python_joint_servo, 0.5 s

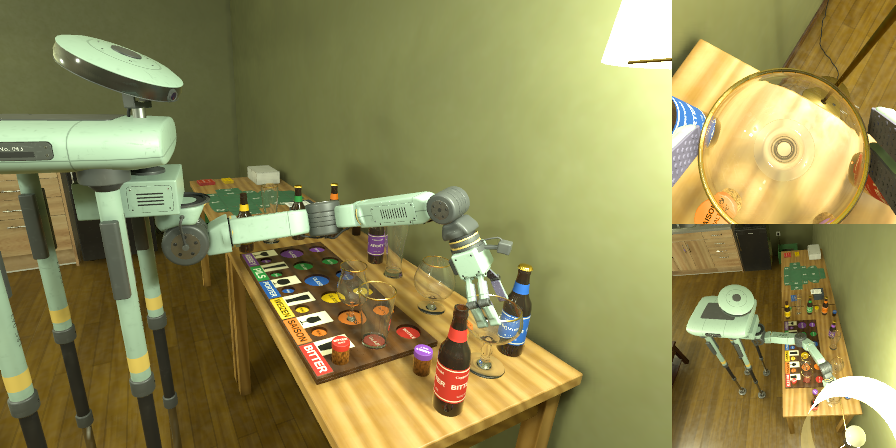R joints -1 94 72 64 101 77 -11, 854 -418 172, 33 -41 -85, -78 -62 -1, 112. Torso joints 598. Base. Camera 310 -991 602, 29 90 -33, 95 -30 2
arm.servo_j([-0.018, 1.644, 1.259, 1.117, 1.757, 1.337, -0.193])
arm.gripper.move(0.112)
torso.move(0.598)
base.move(0.000, 0.000, 0.000)

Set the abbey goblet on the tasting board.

arm.servo_j([0.006, 1.721, 1.213, 1.074, 1.760, 1.419, -0.261])
arm.gripper.move(0.102)
